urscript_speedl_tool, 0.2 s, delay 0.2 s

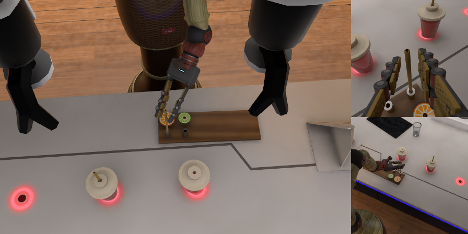R -47 950 508, -39 53 -75, -88 1 47, 30. Camera 2049, -1 89 46, 100 2 0

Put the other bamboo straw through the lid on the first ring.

speedl(in_tool([0.000, 0.000, 0.000, 0.00, 0.00, 0.00]), a=5)
rq_move(254)
